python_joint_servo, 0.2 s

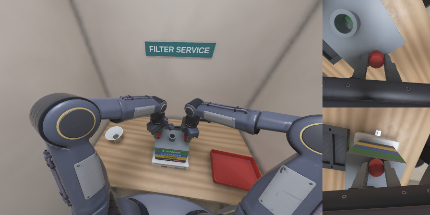R joints 1 29 34 100 -35 70 -59, 425 -90 1013, 0 0 -100, -96 -28 0, 30. L joints -37 27 -15 100 -13 62 80, 423 76 1013, 0 0 -100, -76 65 0, 30. Torso joints 516. Base. Camera 57 10 1539, 75 10 -65, 13 -99 0
right.servo_j([0.019, 0.511, 0.591, 1.753, -0.619, 1.228, -1.027])
right.gripper.move(0.030)
left.servo_j([-0.651, 0.473, -0.258, 1.746, -0.231, 1.087, 1.395])
left.gripper.move(0.030)
torso.move(0.516)
base.move(0.000, 0.000, 0.000)

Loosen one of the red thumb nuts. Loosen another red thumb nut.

right.servo_j([0.081, 0.538, 0.689, 1.752, -0.667, 1.256, -1.504])
right.gripper.move(0.024)
left.servo_j([-0.737, 0.487, -0.372, 1.743, -0.173, 1.081, 1.862])
left.gripper.move(0.024)
